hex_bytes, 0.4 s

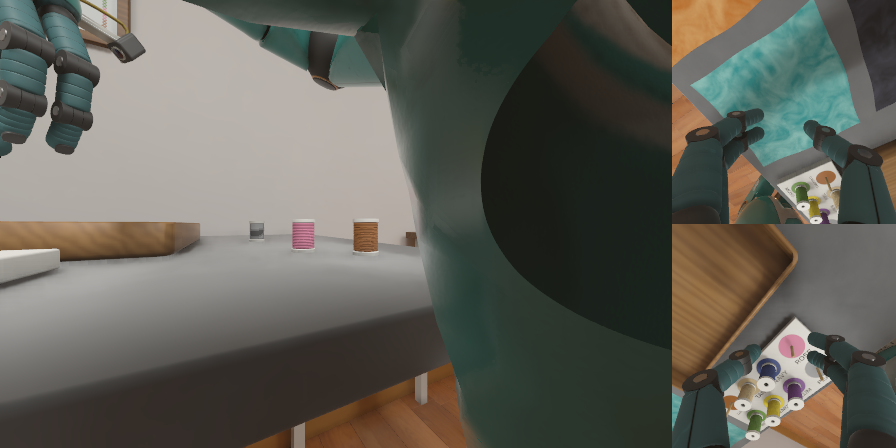R -246 -71 171, 0 100 0, 95 -1 -31, 51, tips 0 -34 146, 12 34 147, -12 34 147. L -651 -84 -56, 0 100 1, 14 -1 99, 43, tips 0 31 145, 12 -30 146, -12 -30 147. Base. Head -43 0. Camera 37, 0 0 100, 100 0 0

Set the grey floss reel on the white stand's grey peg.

C3379782580080080097A800800800800800800800800800800800800800800800A73800800800800800800800800800800800800800800
